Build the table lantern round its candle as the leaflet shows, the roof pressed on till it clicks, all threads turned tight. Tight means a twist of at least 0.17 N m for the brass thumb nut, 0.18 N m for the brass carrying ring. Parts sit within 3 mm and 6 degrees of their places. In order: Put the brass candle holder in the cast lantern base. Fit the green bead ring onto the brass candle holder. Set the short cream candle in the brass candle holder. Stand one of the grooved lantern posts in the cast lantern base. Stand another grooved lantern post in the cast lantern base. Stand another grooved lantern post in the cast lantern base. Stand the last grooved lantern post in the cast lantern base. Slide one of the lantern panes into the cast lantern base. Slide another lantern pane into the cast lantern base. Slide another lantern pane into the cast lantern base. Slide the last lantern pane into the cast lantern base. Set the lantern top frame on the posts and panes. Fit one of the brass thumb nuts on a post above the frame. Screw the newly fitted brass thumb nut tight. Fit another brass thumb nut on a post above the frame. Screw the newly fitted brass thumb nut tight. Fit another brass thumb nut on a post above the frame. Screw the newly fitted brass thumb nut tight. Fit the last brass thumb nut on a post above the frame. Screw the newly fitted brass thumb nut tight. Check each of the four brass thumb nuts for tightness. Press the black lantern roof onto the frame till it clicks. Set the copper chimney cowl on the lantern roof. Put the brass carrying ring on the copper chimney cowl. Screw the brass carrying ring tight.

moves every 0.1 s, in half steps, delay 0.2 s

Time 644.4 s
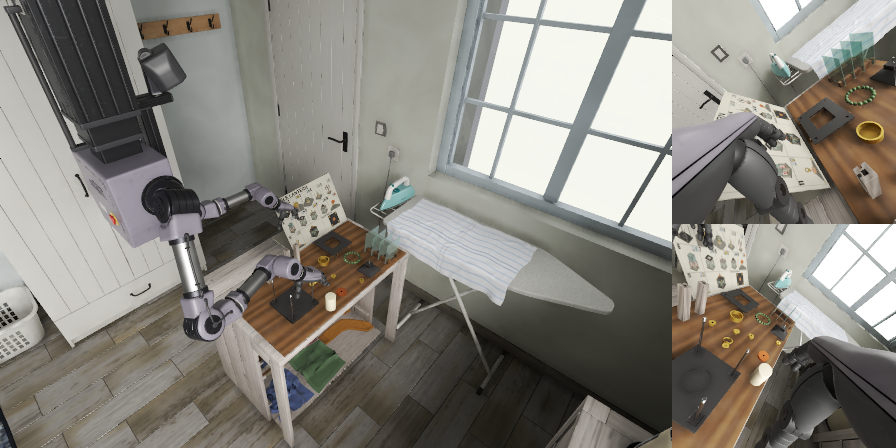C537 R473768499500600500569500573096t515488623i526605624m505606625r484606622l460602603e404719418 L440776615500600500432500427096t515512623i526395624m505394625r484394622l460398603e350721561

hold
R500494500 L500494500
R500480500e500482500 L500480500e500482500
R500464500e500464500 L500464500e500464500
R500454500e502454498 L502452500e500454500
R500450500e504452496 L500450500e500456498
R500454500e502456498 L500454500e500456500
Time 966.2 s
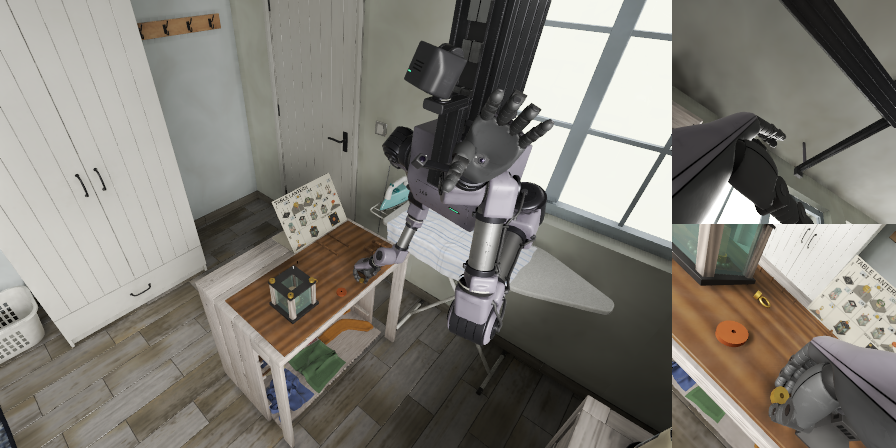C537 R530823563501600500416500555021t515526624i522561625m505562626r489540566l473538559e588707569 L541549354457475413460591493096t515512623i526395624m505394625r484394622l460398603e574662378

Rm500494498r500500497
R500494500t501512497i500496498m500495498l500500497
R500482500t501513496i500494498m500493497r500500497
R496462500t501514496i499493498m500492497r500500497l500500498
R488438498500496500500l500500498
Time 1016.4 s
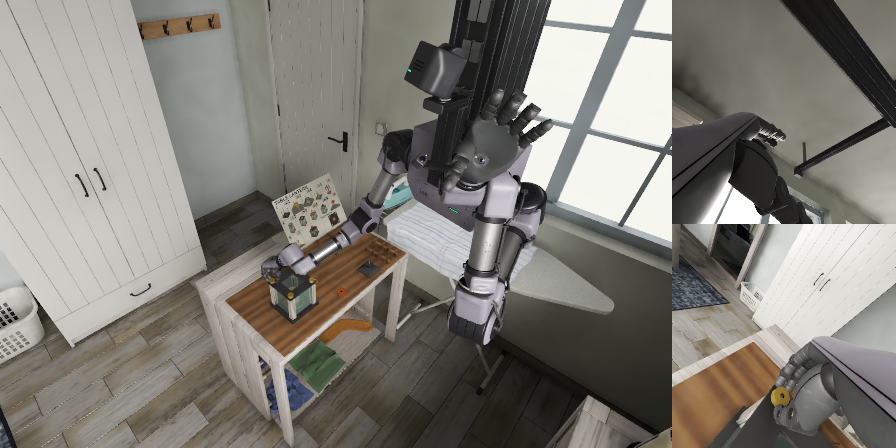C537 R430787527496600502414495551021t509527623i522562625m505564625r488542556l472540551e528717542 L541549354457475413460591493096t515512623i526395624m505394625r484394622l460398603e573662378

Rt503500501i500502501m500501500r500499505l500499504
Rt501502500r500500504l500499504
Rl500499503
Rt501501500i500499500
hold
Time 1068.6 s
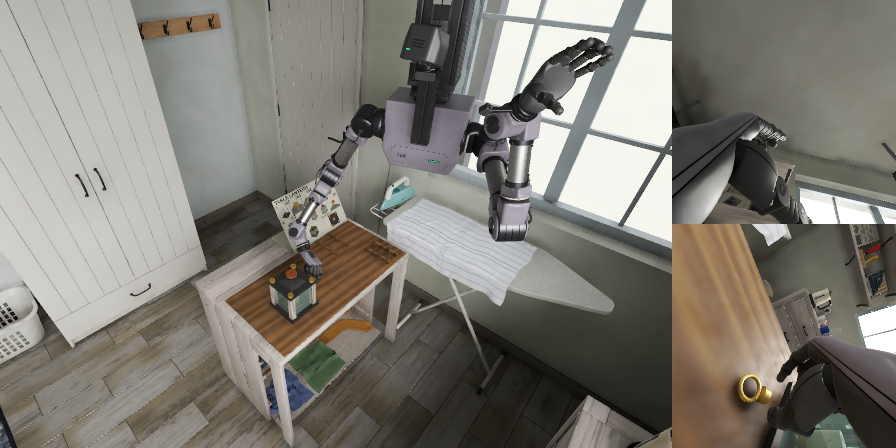C537 R471817557484587453587489451020t515522624i523571626m505543574r489540567l473538559e494710615 L608549425506475403469592474096t515512623i526395624m505394625r484394622l460398603e624662462

R500518500
hold
hold
hold
Rt500503500i500496500
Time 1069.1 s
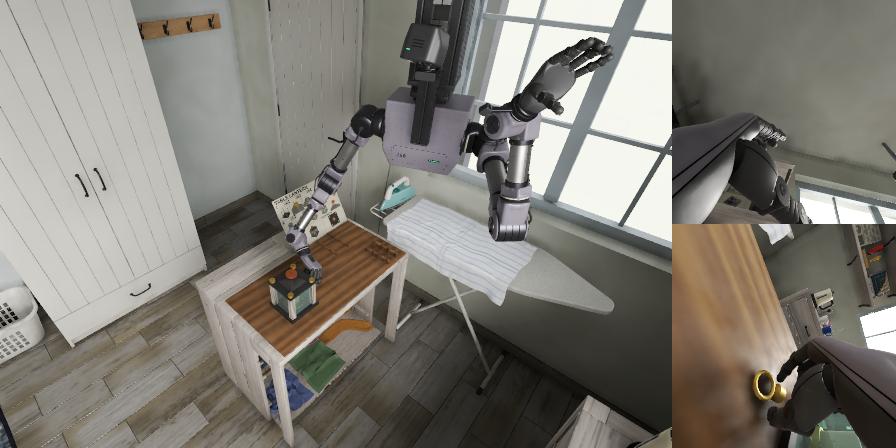C537 R471822557484586452587489451020t515522624i523571626m505543574r489540567l473538559e492712604 L608549425506475403469591474096t515512623i526395624m505394625r484394622l460398603e624662462

Rt500505500i499494500
hold
Rt500504500i499494500
Rt500504500i499494500
Rt500504500i500494500
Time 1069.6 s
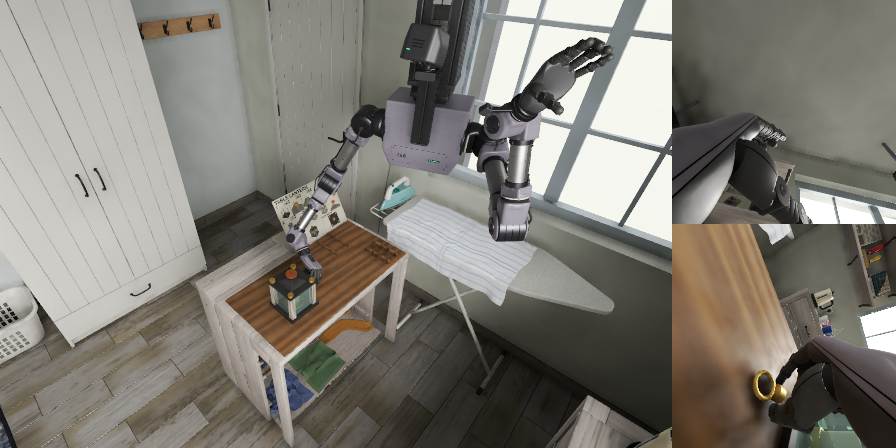C537 R471822557484587453587489451013t515527624i522565626m505543574r489540567l473538559e492712605 L608549425506475403469592474096t515512623i526395624m505394625r484394622l460398603e624662462

Rt500504500
Rt500507498i499492497r500500499
Rt502515496i499485494m500500497r500500497l500500497
Rt502521492i498479490
R500494500t503521493m500500497r500500497
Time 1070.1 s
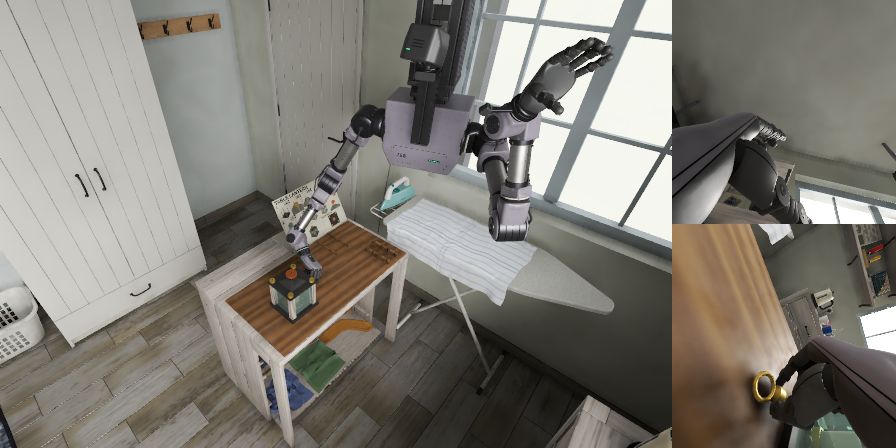C537 R471822557484587453587489451008t514529624i522560626m505543574r489540566l473538559e492712605 L608549425506475403469592474096t515512623i526395624m505394625r484394622l460398603e624662462

R500484500t504522493i498480492m500500497r500500497l500500498
R498466500m500500497r500500497l500500498
R498444500m500500497r500500497l500500498
R500426500502500500500
R500416498504502500500t506521493i498480491m500500497r500501497l500501498
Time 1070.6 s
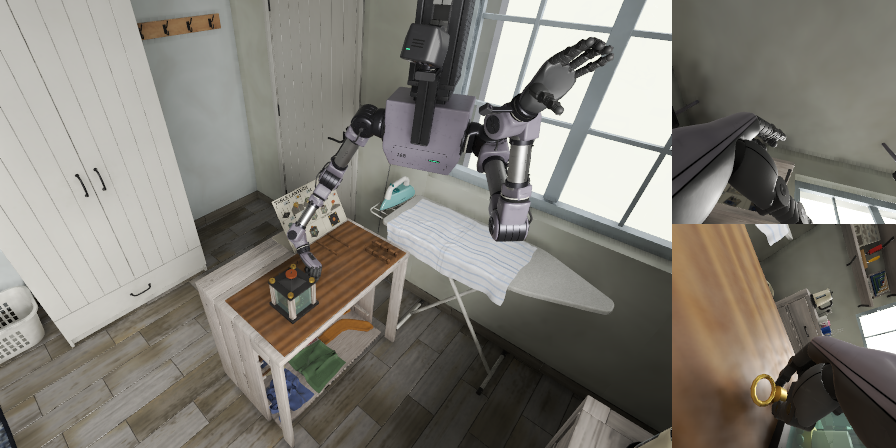C537 R470817557484587453587490451006t512530624i521559625m505544569r489540561l473538555e493711611 L608549425506475403469592474096t515512623i526395624m505394625r484394622l460398603e624662462

R496412490508508496500
R492412484516516492500
R490414474526528486500m500501497r500501498l500501498
R485426468536538479500
R479438460541546471500
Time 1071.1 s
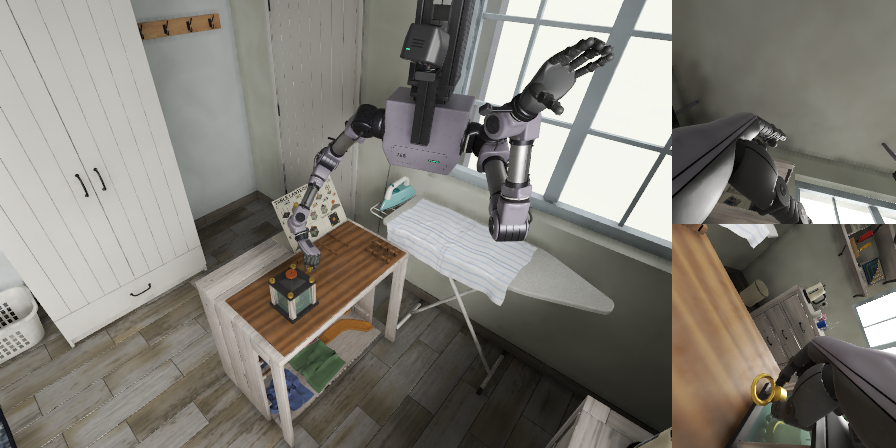C537 R469795555484592464582492443006t513530624i521559625m505544565r488541558l473539553e490699632 L608549425506475403469592474096t515512623i526395624m505394625r484394622l460398603e624662462

R473452458543550465500
R471462461541554459500t506522492r500501499
R471470465537554455500
R469474465533556451500
R469474465527556450500
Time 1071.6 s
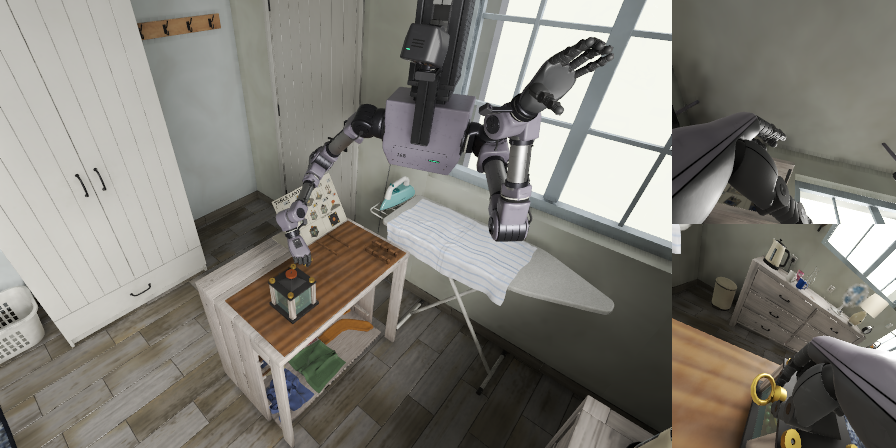C537 R464782547507600503549499413006t514530624i521559625m505545563r488542556l472540551e484697629 L608549425506475403469591474096t515512623i526395624m505394625r484394622l460398603e624662462

R469476469523556448500
R468476473517558446500
R470476473511558446500
R472478475505560444500
R474480474499562442500
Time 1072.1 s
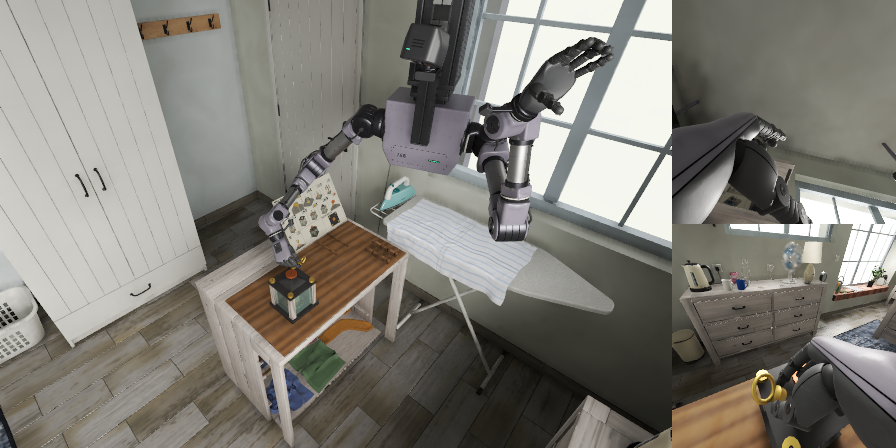C537 R458774539557582507500508400006t514530624i521559625m505545563r488543556l472540551e476698616 L608549425506475403469591474096t515512623i526395624m505394625r484394622l460398603e624662462

R474480478493562442500
R476488480489560446500
R480506482485554454500
R486522484487544464500
R494528490492524480500
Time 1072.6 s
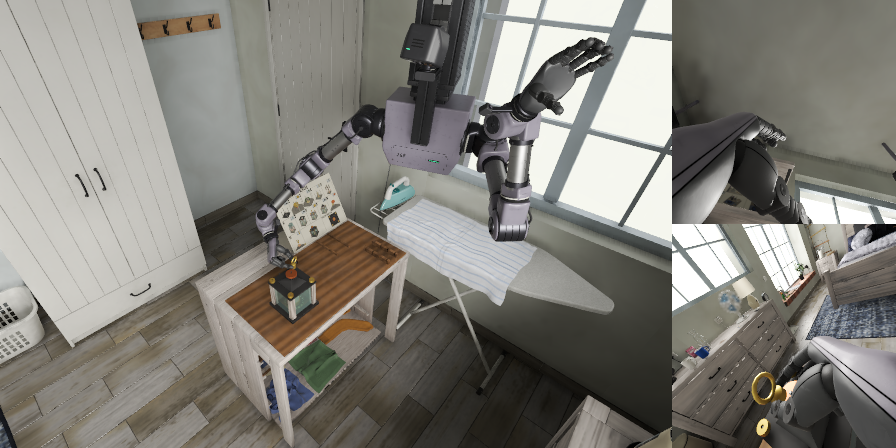C537 R452768531583543465454517413006t514530624i521559625m505545563r488543556l472540551e473697612 L608549425506475403469591474096t515512623i526395624m505394625r484394622l460398603e624662462

R498524496
R502512500500502500500
hold
hold
hold
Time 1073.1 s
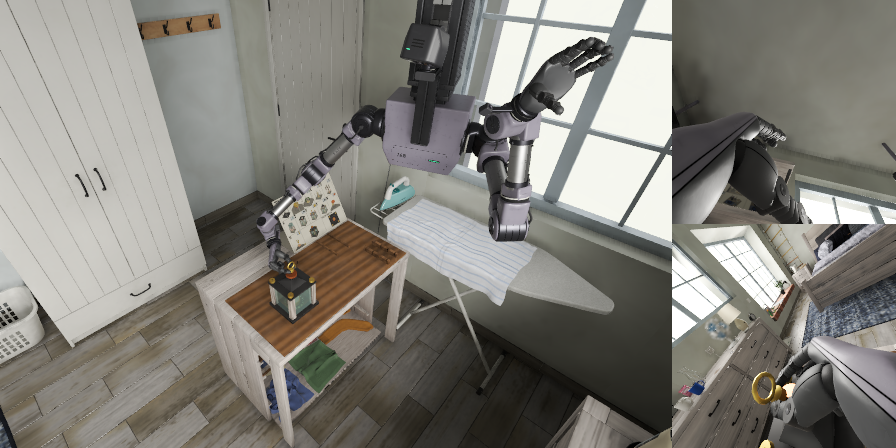C537 R451773528581531450443519420006t514530624i521559625m505545563r488543556l472540551e475701605 L608549425506475403469591474096t515512623i526395624m505394625r484394622l460398603e624662462

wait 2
R498500498506500498500
R496500498510500498500t506521493l500501500
R496504498508500498500
R498510500
R500512498
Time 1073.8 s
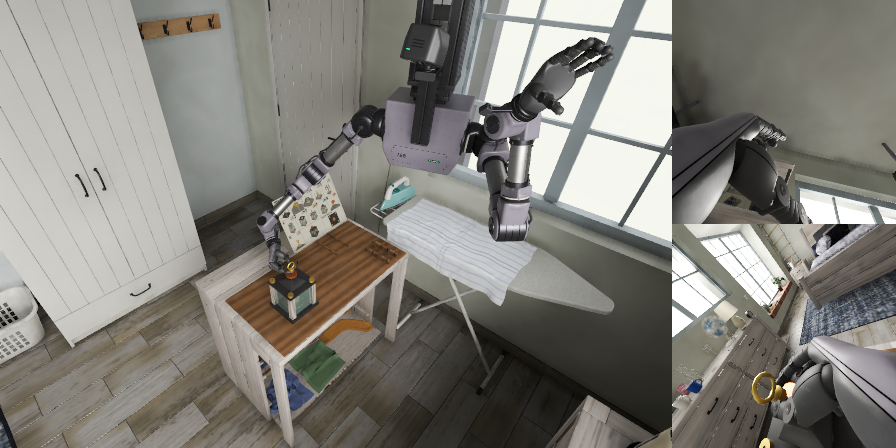C537 R450773528581532451443523421006t514530624i521559625m505545563r488543556l472540551e475701606 L608549425506475403469591474096t515512623i526395624m505394625r484394622l460398603e624662462

R500510500
hold
hold
hold
Rt503511497i499490496
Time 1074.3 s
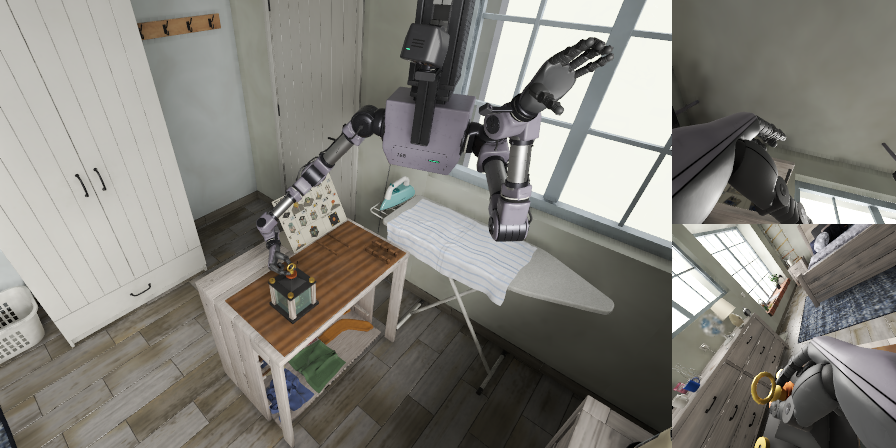C537 R450775528581532451443524421007t515529624i521559625m505545563r488543556l472541551e475701604 L608549425506475403469592474096t515512623i526395624m505394625r484394622l460398603e624662462

Rt500499500i500499500
Ri500501500
hold
Rt501500500i500501500
Ri500501500
Rt500496500i500505500m500500501
Rt500492500i501511500m500499505r500498505l500498504
Rt500489500i501512500m500500506r500497506l500499504
Ri501510500m500500506r500498508l500499504
Rt500497500m500500506r500499506l500499504
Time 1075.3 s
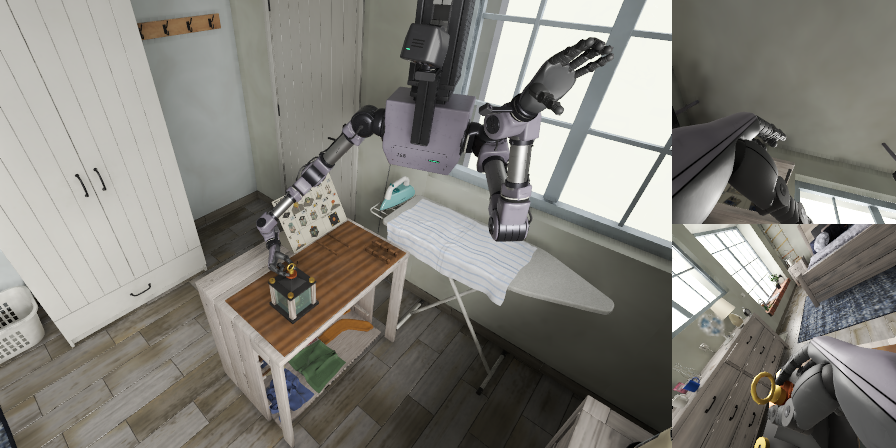C537 R450775528581532451443524421019t515522625i522568626m505544566r488542558l472539553e475701604 L608549425506475403469592474096t515512623i526395624m505394625r484394622l460398603e624662462

Rm500499505l500499504
Ri500501500r500500502l500499503
Rm500500502l500499502
hold
hold
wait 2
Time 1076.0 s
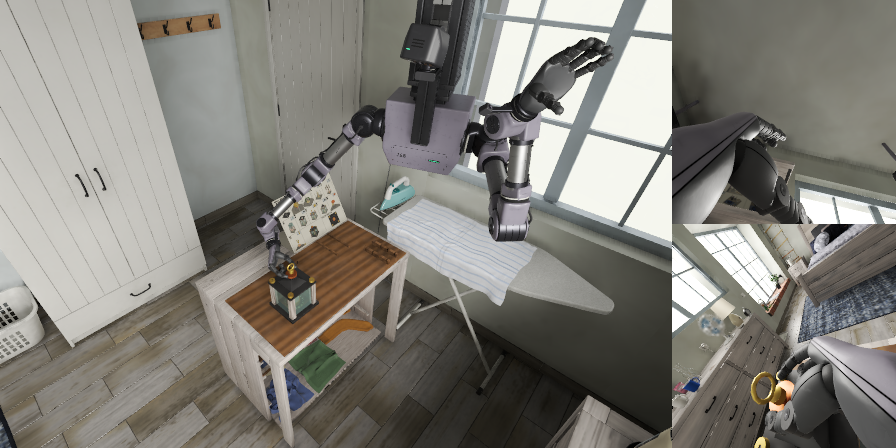C537 R450775528581532451443524421027t515517625i523575626m505544574r489540566l473537560e475701604 L608549425506475403469591474096t515512623i526395624m505394625r484394622l460398603e624662462

R496498502
R490496506
R480492510
R472490515
R470478517
R476458514
R484444510
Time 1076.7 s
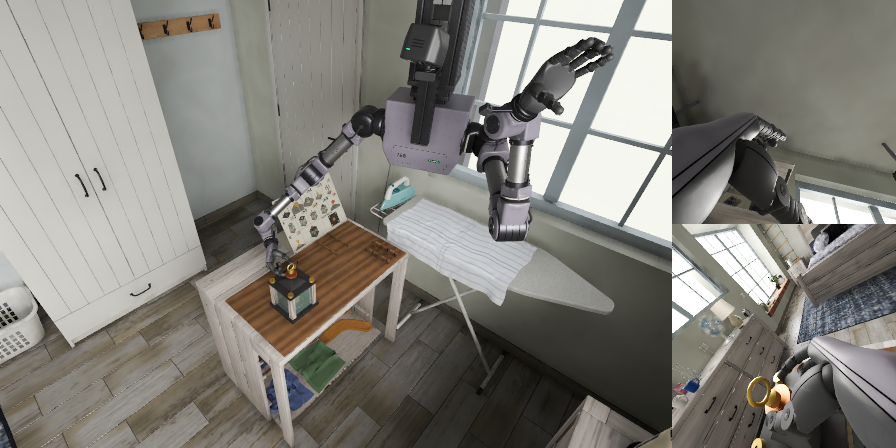C537 R447774530581532451443524421027t515517625i523575626m505544574r489540566l473537560e473700602 L608549425506475403469591474096t515512623i526395624m505394625r484394622l460398603e624662462

R492436506
R498442500
R502462500
R502480500
R500492500
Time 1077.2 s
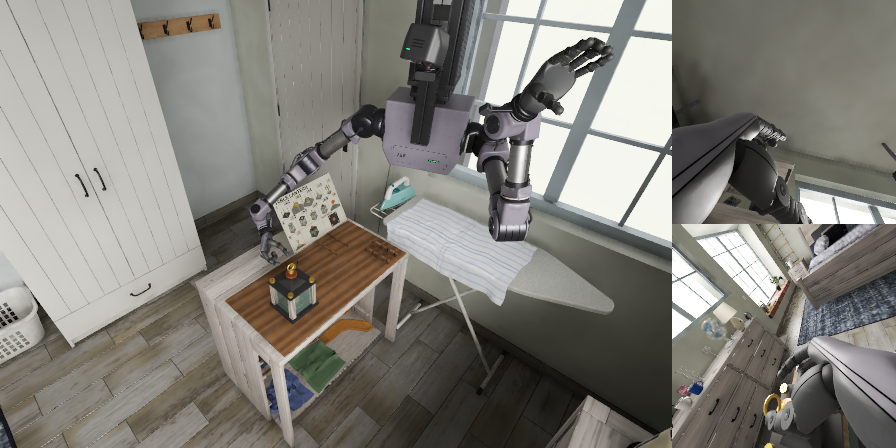C537 R443760533581533452443524421027t515517625i523575626m505544574r489540566l473537560e469692615 L608549425506475403469592474096t515512623i526395624m505394625r484394622l460398603e624662462

hold
hold
B500501498
B497507489
B492518472
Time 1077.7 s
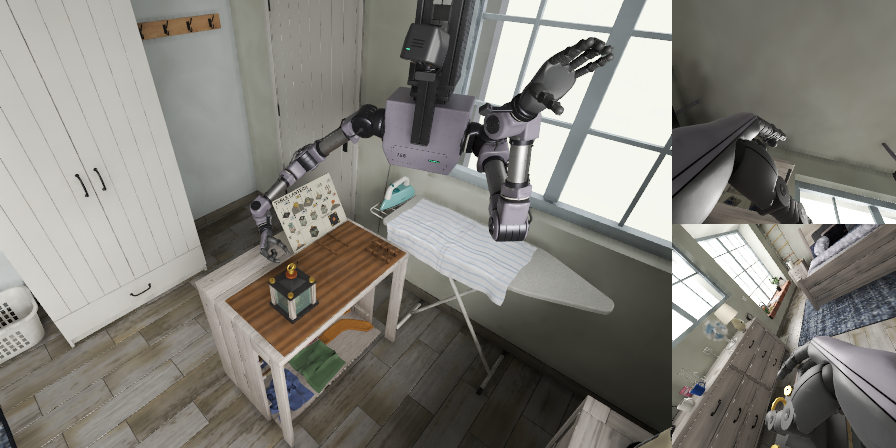C537 R443758533581532451443524421027t515517625i523575626m505544574r489540566l473537560e468690617 L608549425506475403469592474096t515512623i526395624m505394625r484394622l460398603e624662462

R504502502 B487528456
B485533448
B487530453
B491520468
R498498498500500500500
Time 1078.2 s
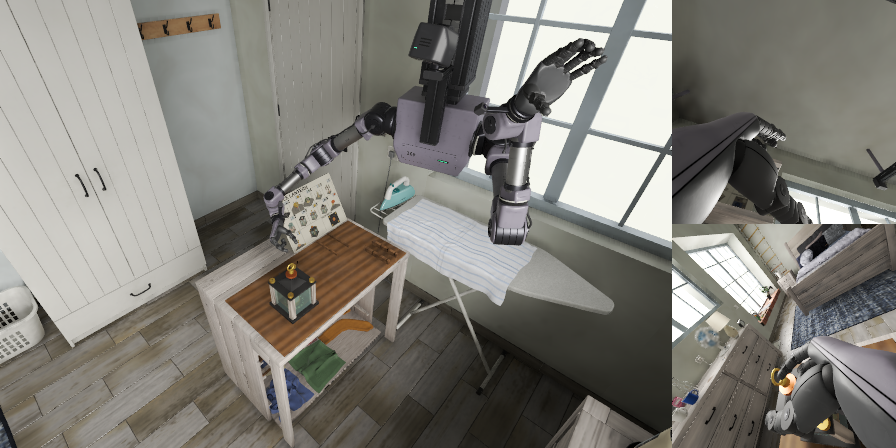C537 R452758551574532441434524429027t515517625i523575626m505544574r489540566l473537560e484690629 L601549423494475403466592478096t515512623i526395624m505394625r484394622l460398603e622662458

hold
hold
hold
hold
hold
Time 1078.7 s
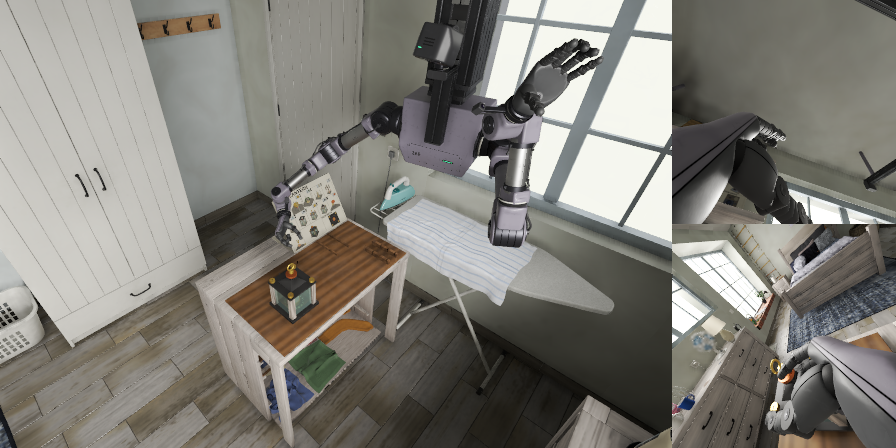C537 R454758556572532438431524432027t515517625i523575626m505544574r489540566l473537560e493690635 L599549422490475404465591480096t515512623i526395624m505394625r484394622l460398603e621662456

R498498492504492506500
R498494482510482516500
R495488462517468530500
R493484448523454544500
R493480436523446556500
R495480434521442564500
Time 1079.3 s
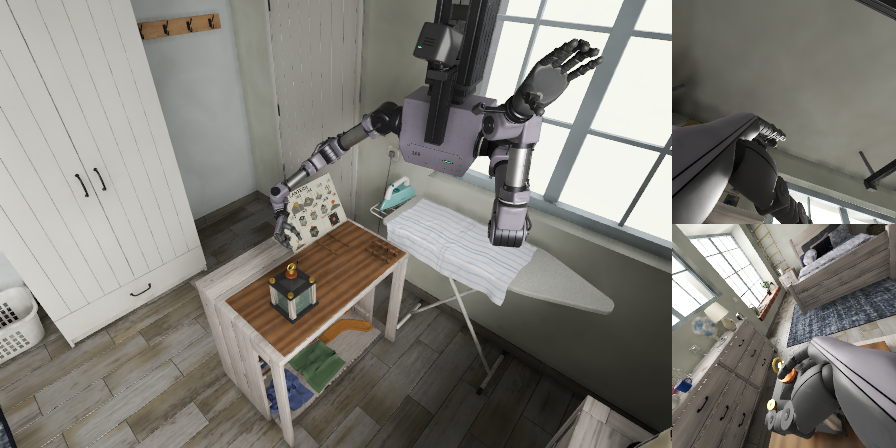C537 R454757553575544451438522425027t515517625i523575626m505544574r489540566l473537560e492690633 L599549422490475404465592480096t515512623i526395624m505394625r484394622l460398603e621662456

R497482436515442568500
R499482434511444568500
R501482436505444570500
R501486438499446570500
R501502446493452564500
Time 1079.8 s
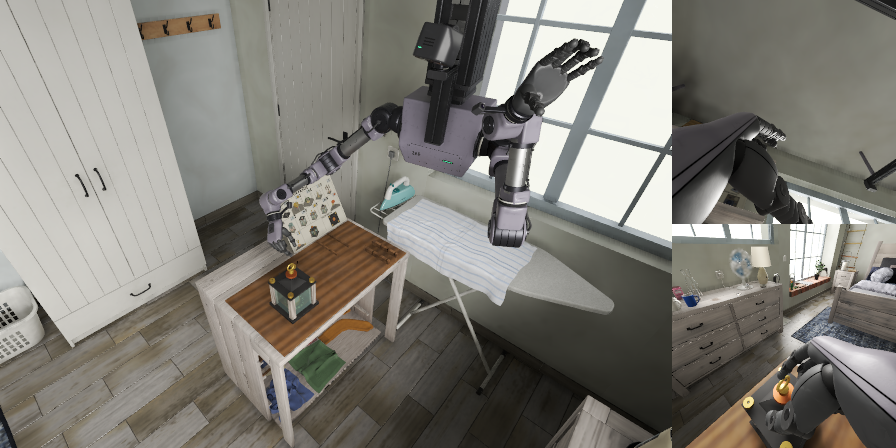C537 R452754538550586495473510404027t515517625i523575626m505544574r489540566l473537560e492697618 L599549422490475404465591480096t515512623i526395624m505394625r484394622l460398603e621662456

R503518452489458556500
R503536472493474534500
R502548490
R498544500
R500536502500500500500
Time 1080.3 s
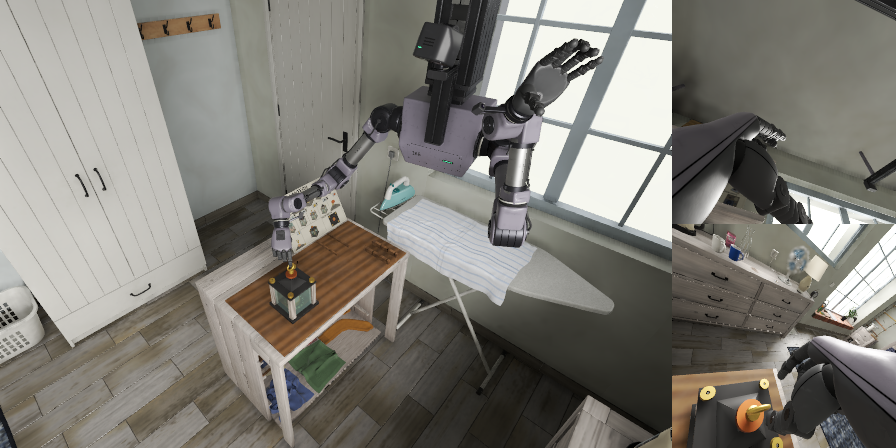C537 R451756525501600500510500401027t515517625i523575626m505544574r489540566l473537560e501707607 L599549422490475404465591480096t515512623i526395624m505394625r484394622l460398603e621662456

R500528500
R500526500
R500516500
hold
hold
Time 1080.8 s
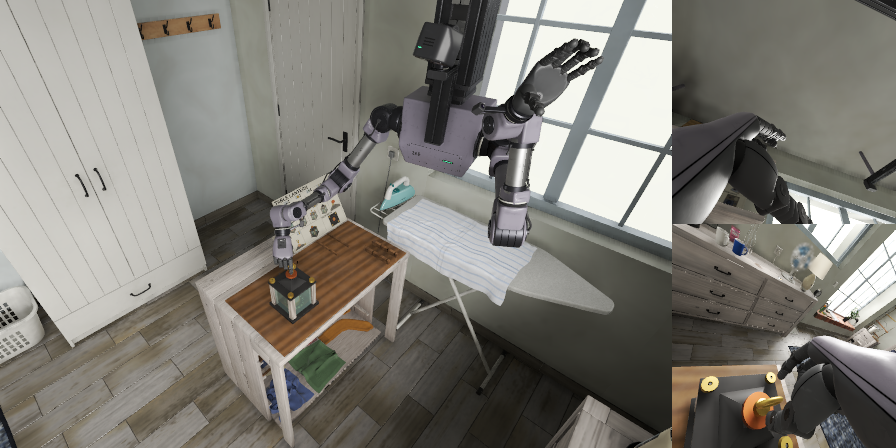C537 R451766524500600500511500401027t515517625i523575626m505544574r489540566l473537560e504709603 L599549422490475404465591480096t515512623i526395624m505394625r484394622l460398603e621662456

hold
R502498500
hold
R508498500
R514500502
R524502498
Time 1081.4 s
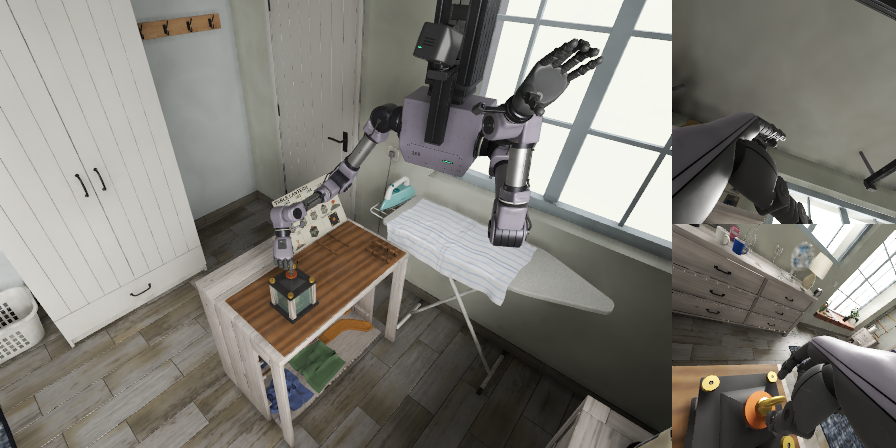C537 R451766525500600500511500401027t515517625i523575626m505544574r489540566l473537560e504709603 L599549422490475404465591480096t515512623i526395624m505394625r484394622l460398603e621662456

R528502489
R526500478
R517500472
R505500466t503502500
R493500466t503504500
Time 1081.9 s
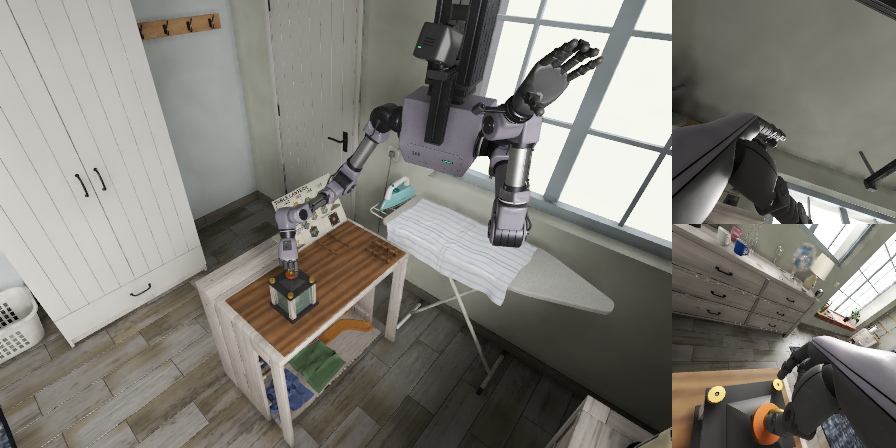C537 R457766522500600500511500401030t513515625i523575626m505544574r489540566l473537560e508711603 L599549422490475404465591480096t515512623i526395624m505394625r484394622l460398603e621662456

R483500472t503506499
R474498480t502508499
R466496495t500508499
R464498509
R470500523t497501500
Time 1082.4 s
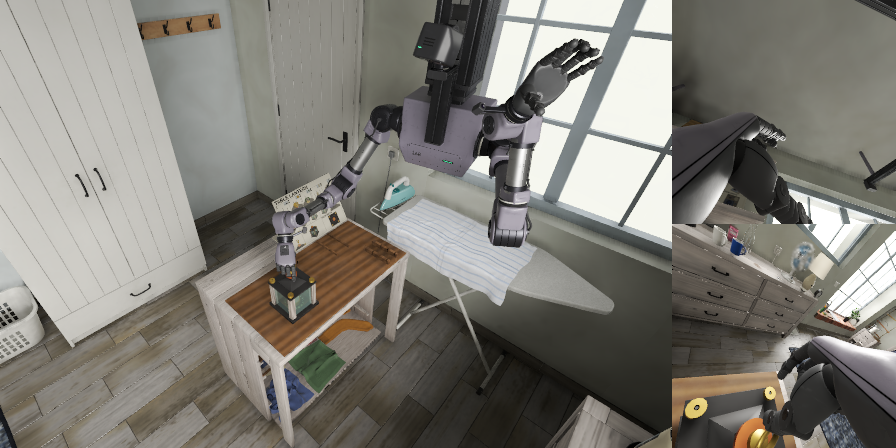C537 R454766516500600500511500401026t518518624i523575626m505544574r489540566l473537560e507711595 L599549422490475404465592480096t515512623i526395624m505394625r484394622l460398603e621662456

R483502530t496497500
R497502536t497495501
R509504534t498493501
R521504528t499491501
R530502519t500491501
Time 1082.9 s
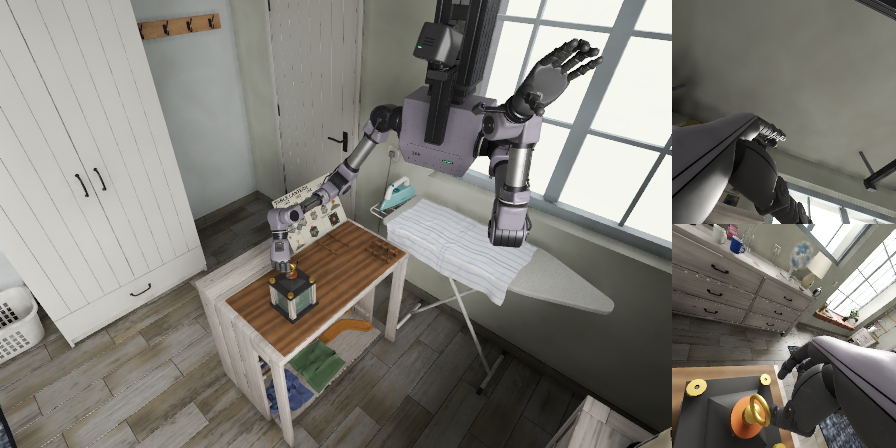C537 R449766521500600500511500401021t514524623i523575626m505544574r489540566l473537560e503709598 L599549422490475404465591480096t515512623i526395624m505394625r484394622l460398603e621662456

R532502505t501492501
R532502491t502495501
R526502478t503498500
R517502472t504500500
R503500468t504503500
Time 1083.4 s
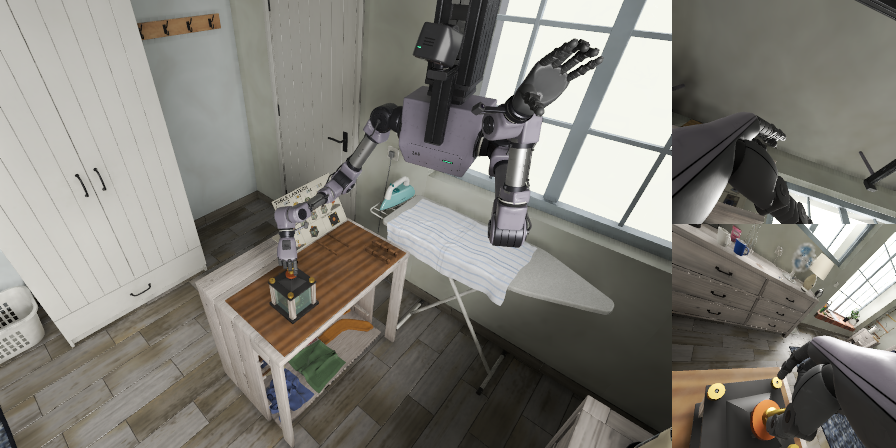C537 R456766523500600500511500401032t512512625i523575626m505544574r489540566l473537560e507711604 L599549422490475404465591480096t515512623i526395624m505394625r484394622l460398603e621662456

R491500468t504506500
R480500474t503508500
R472498483t502509499
R466496495t500510499
R464498509t497507499
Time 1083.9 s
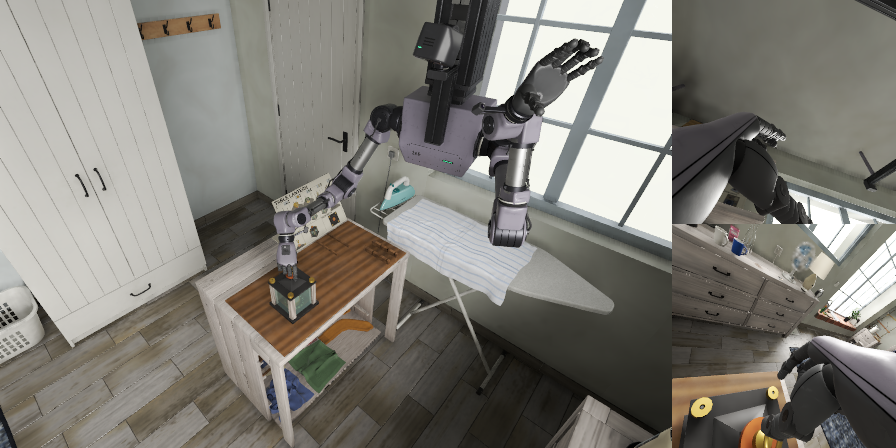C537 R455767516500600500511500401033t518512625i523575626m505544574r489540566l473537560e508712596 L599549422490475404465592480096t515512623i526395624m505394625r484394622l460398603e621662456

R470498523t495504500
R481500532t495500500
R495502536t496496501
R511504534t498493501
R522504528t499491501
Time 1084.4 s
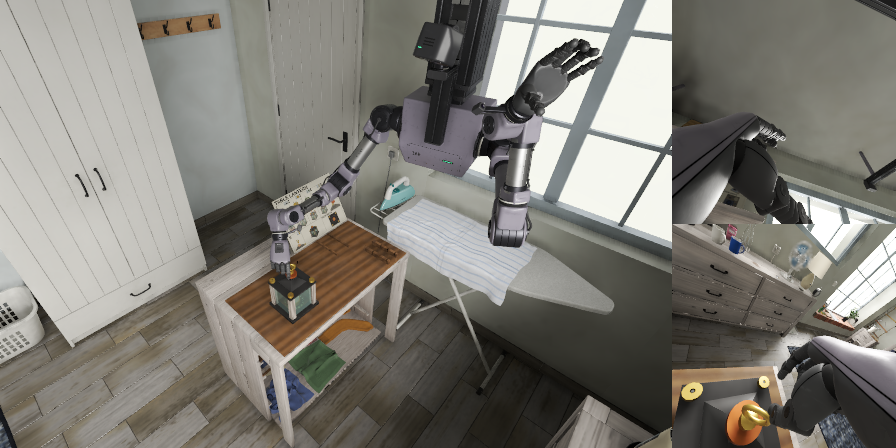C537 R448766520500600500511500401019t515525623i523575626m505544574r489540566l473537560e503709596 L599549422490475404465591480096t515512623i526395624m505394625r484394622l460398603e621662456

R528504519t500491501
R532502505t501492501
R532502491t503494500
R526502478t504497500
R515500470t504500500
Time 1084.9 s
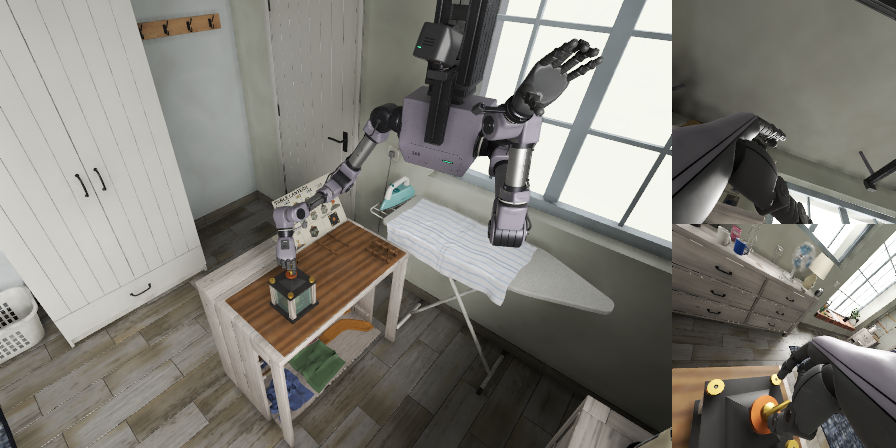C537 R455766524500600500511500401030t511515625i523575626m505544574r489540566l473537560e506710604 L599549422490475404465592480096t515512623i526395624m505394625r484394622l460398603e621662456

R501498466t504504500
R489498468t503506500
R478500474t502508500
R470498485t501509500
R466498497t499510499
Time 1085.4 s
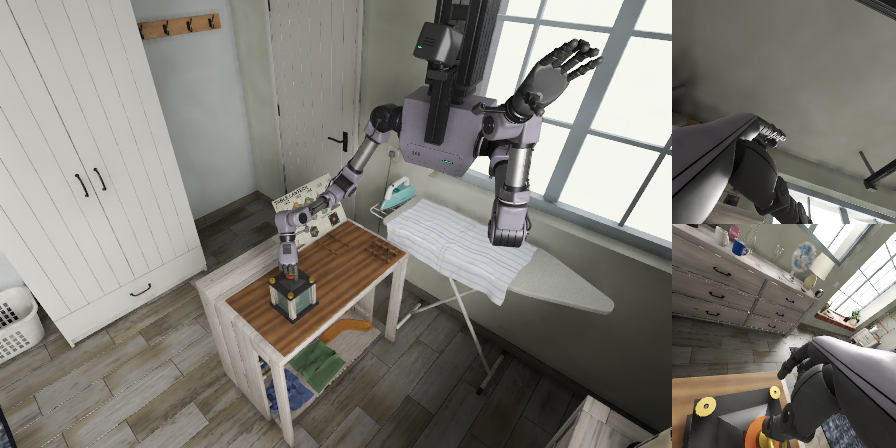C537 R456767517500600500511500401034t517510625i523575626m505544574r489540566l473537560e509712598 L599549422490475404465591480096t515512623i526395624m505394625r484394622l460398603e621662456

R464498511t497507499
R472498522t496503499
R483500532t496498500
R497502536t497495501
R511504536t498493501
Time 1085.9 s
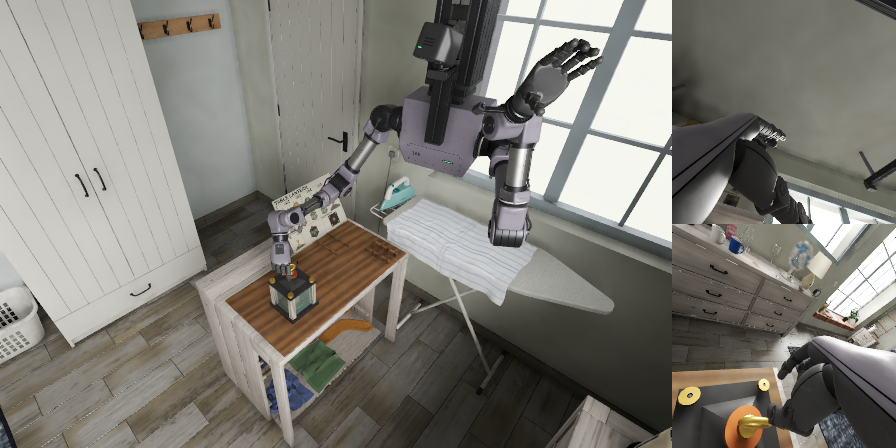C537 R449766518500600500511500401019t516525623i523575626m505544574r489540566l473537560e504709595 L599549422490475404465591480096t515512623i526395624m505394625r484394622l460398603e621662456

R522502528t499491501
R530502517t500491501
R532502503t501492501
R532502489t503495501
R524502478
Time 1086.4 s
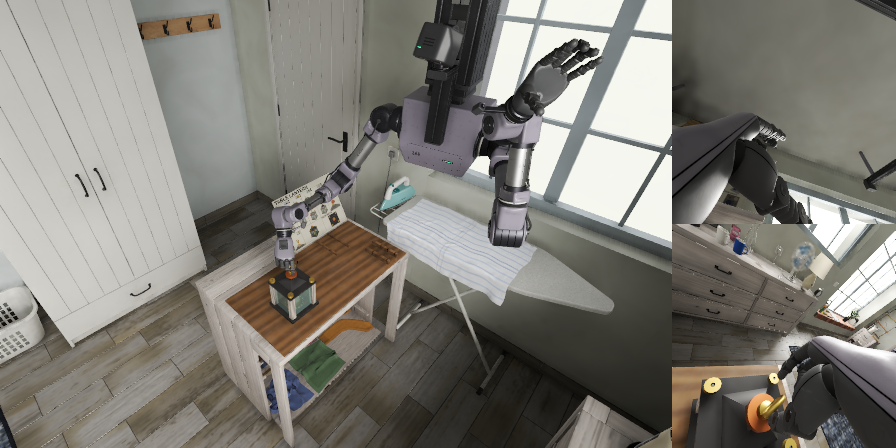C537 R453766524500600500511500401027t512517624i523575626m505544574r489540566l473537560e505710604 L599549422490475404465591480096t515512623i526395624m505394625r484394622l460398603e621662456

R513500470t504501500
R499500466t504503500
R487500468t503505500
R476500476t502507499
R470498485t501509499
